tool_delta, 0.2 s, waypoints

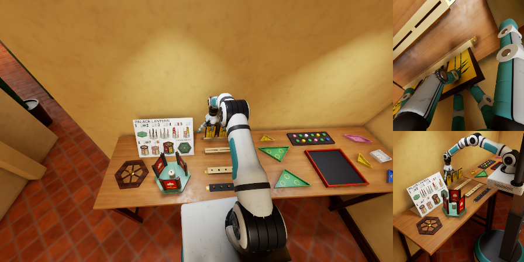R 116 849 747, 0 100 0, -6 0 100, 1, tips 0 -7 146, 99 -32 140, 6 7 147, -5 7 148, -98 -32 141. Base. Camera 1816, 0 77 64, 100 0 0

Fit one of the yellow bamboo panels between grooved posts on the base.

R500500472500500500509t500520486i495502503m487484487r513482485l504501502
